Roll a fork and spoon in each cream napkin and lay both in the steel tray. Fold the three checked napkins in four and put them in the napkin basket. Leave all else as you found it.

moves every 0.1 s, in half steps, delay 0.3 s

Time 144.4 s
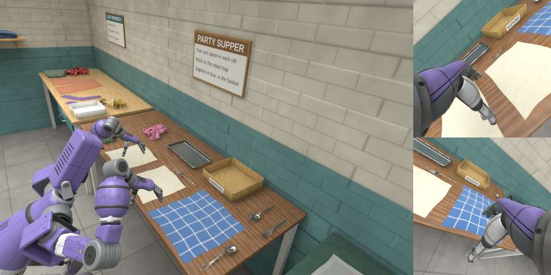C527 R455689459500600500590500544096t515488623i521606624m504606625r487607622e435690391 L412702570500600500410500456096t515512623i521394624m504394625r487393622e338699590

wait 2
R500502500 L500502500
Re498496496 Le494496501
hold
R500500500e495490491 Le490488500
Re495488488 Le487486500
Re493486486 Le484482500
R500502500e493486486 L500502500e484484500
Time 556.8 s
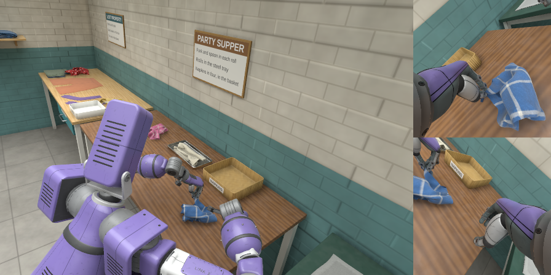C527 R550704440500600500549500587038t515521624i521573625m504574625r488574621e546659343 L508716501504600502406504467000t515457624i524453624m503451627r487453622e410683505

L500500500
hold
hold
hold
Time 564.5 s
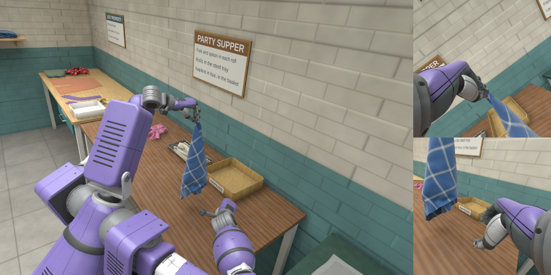C527 R534692450480586548549467580050t515515624i521579625m504580625r488579621e540659332 L504611499545586524424551459000t513457624i523453624m503451627r487453622e416634504

hold
hold
hold
hold
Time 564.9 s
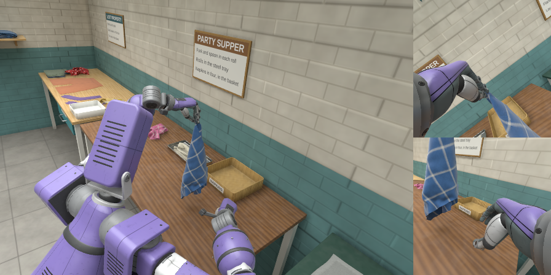C527 R534692450480586548549467580050t515515624i521579625m504580625r488579621e540659332 L504611499545586524424551459000t513457624i523453624m503451627r487453622e416634504

hold
hold
hold
hold
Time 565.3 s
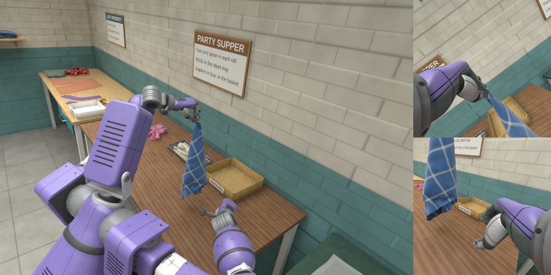C527 R534692450480586548549467580050t515515624i521579625m504580625r488579621e540659332 L504611499545586524424551459000t513457624i523453624m503451627r487453622e416634504

hold
hold
R500500503500496500500 L500500500500504500500
R501498506499494502500 L499498502500508500500
R502496510500492503500 L499500502500514500500
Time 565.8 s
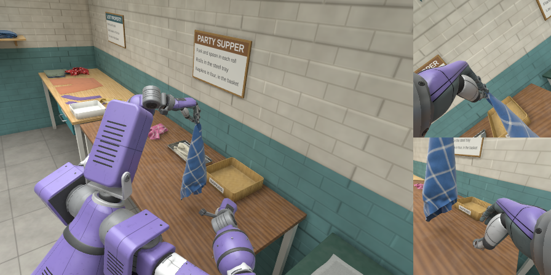C527 R534692450480586548549467580050t515515624i521579625m504580625r488579621e540659332 L504611499545586524424551459000t513457624i523453624m503451627r487453622e416634504

R505496512499488504500 L499500502498520499500
R505498512497486503500 L497502500500524497500
R506496515497486503500 L497500500500524497500
R505494517499486504500 L499500502500524497500
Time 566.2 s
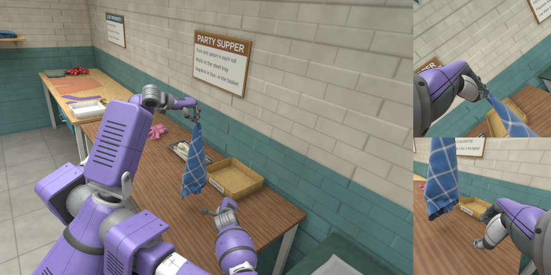C527 R534691451476585546545468583050t515515624i521579625m504580625r488579621e541659334 L504611499547586519421551466000t513457624i523454624m503451627r487453622e415636505

R506494515498486506500 L499498502500526497500
R506496515498486506500 L499500502500526497500e493512505
R505496517499486504500 L499500502498524499500
R505496517497486503500 L496502502498524499500
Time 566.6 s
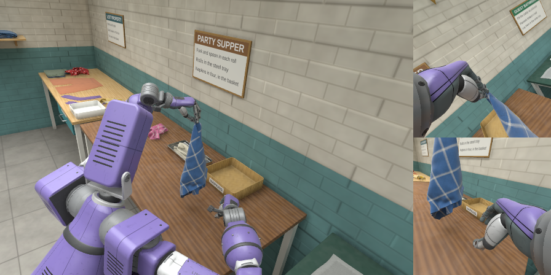C527 R535690454468585542537471588050t515515624i521579625m504580625r488579621e544659338 L503611499551585510417552481000t513457623i523454624m503450627r487453622e414641506

R506496515497486503500 L497502500500526497500
R506496515499486504500 L499500502500526497500
R503496515499486504500 L500500500501526498500
R503496515499486504500 L499500502501524498500
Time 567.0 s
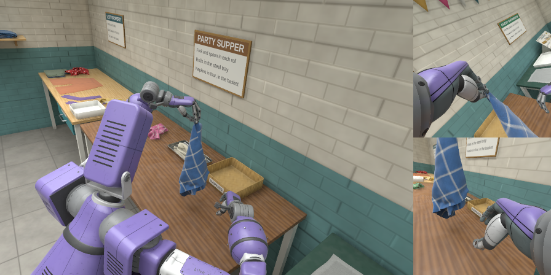C527 R536689458462585537528473592050t515515624i521579625m504580625r488579621e546660343 L503611499553585501415553496000t512457623i523454624m503450627r487453622e414643507

R505494517499486504500e511494527 L499500502500524497500
R506494515498486506500e510494529 L499500502498524499500
R506494515496486505500e511502534 L500500500498526499500
R505498517497486503500e509506530 L500500500501526498500
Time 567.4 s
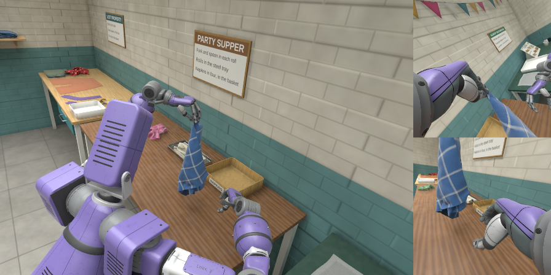C527 R536689461455584532519474595050t515515624i521579625m504580625r488579621e548660349 L503611499554584491417555512000t512457623i522454624m503450627r487453622e416645507

R505496517499486504500 L500502500501524498500
R505494517499486504500 L499500502500524497500
R503498515498484506500 L499500502498524499500
R505496517497486503500 L499500502500524500500
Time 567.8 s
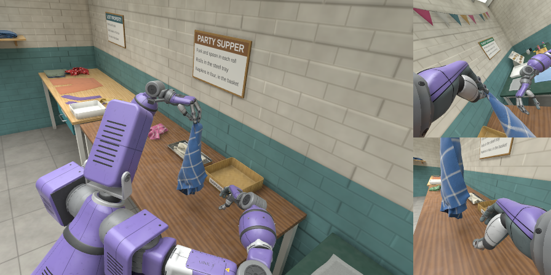C527 R537687464450583525510476597050t515515624i521579625m504580625r488579621e550660355 L502611499552583482421555527000t512457623i522455624m503450627r487454622e420645506

R506496515497486503500 L500500500501524498500
R504494514499486504500 L500500500500524497500
R503496513499488504500 L500500500498520499500
R502498510499492502500 L500500500500514500500
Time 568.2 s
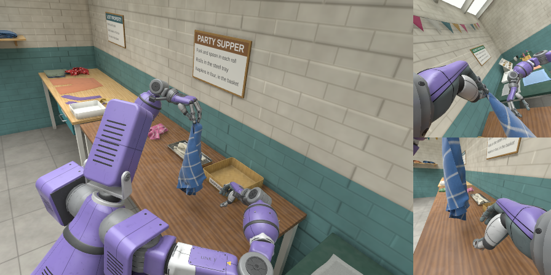C527 R538686467445581518500478598050t515515624i521579625m504580625r488579621e552662363 L502611498549583472428556540000t512457623i522455624m503449627r487454622e424644504

R501498506499494502500 L500500500501510498500
hold
L500500500500502500500
hold
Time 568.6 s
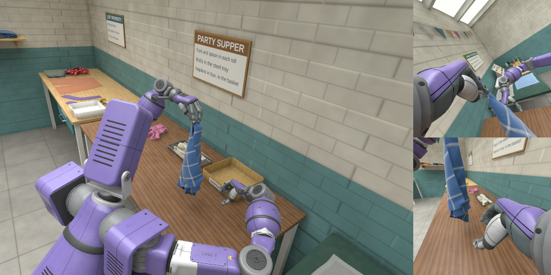C527 R538686469442580514494479598050t515515624i521579625m504580625r488579621e552662368 L502611498547582467434557548000t511457623i522455624m503449627r487454622e427642502

hold
hold
hold
hold
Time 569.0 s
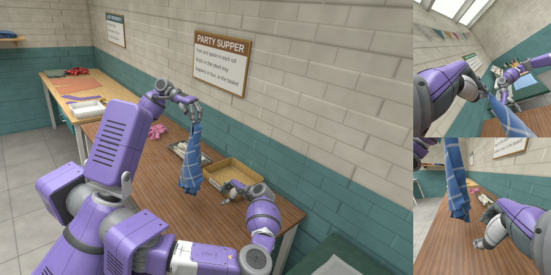C527 R538686469441580513493479598050t515515624i521579625m504580625r488579621e552662368 L502611498546582466434557549000t511457623i522455624m503449627r487453622e428641502

hold
hold
hold
hold
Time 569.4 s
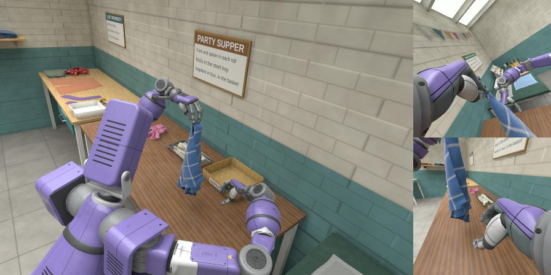C527 R538686469442580513494479598050t515515624i521579625m504580625r488579621e552662368 L502611498546582466434557549000t511457623i522455624m503449627r487454622e428641502

hold
R499496507497500503500t500504500i500495500m500495500r500495500
R500492513494500508500
R498486519487500513500t500502500i500499500m500501500
R498484522485500516500t500507500i500497500m500499500r500499500
R497480526482500519500t500501500i500499500
